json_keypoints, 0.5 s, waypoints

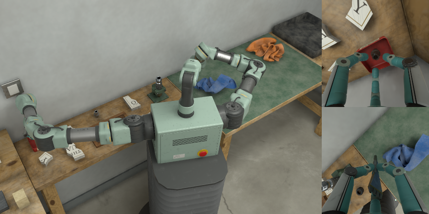R 572 -190 177, 46 2 -89, -66 -65 -37, 7, tips 0 -11 146, 10 6 146, -10 6 146. L 318 693 77, 0 0 -100, -40 92 0, 40, tips 0 28 146, 24 -14 146, -24 -13 146. Base. Camera -965 295 1478, 69 -13 -71, -18 -98 0
{"right": {"points": [516.5, -192.9, 283.8, 580.8, -181.2, 182.3, 563.1, -198.6, 172.6], "thumb": [0.0, -11.0, 145.9], "index": [9.9, 5.8, 145.9], "middle": [-9.9, 5.8, 145.8]}, "left": {"points": [317.3, 692.3, 197.2, 305.8, 719.9, 77.2, 329.8, 665.4, 77.1], "thumb": [0.0, 28.3, 146.2], "index": [24.3, -13.6, 146.2], "middle": [-23.8, -13.3, 146.2]}, "base": [0.0, 0.0, 0.000]}

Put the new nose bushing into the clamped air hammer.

{"right": {"points": [516.5, -193.1, 283.8, 578.6, -183.3, 181.1, 565.3, -196.4, 173.8], "thumb": [0.0, 0.9, 139.8], "index": [-4.3, -2.8, 136.9], "middle": [5.0, -3.1, 136.8]}, "left": {"points": [336.4, 578.3, 221.7, 347.6, 634.6, 110.7, 376.7, 571.5, 103.6], "thumb": [0.0, 32.1, 146.1], "index": [28.9, -16.3, 146.2], "middle": [-28.3, -16.0, 146.2]}, "base": [0.0, 0.1, 0.000]}
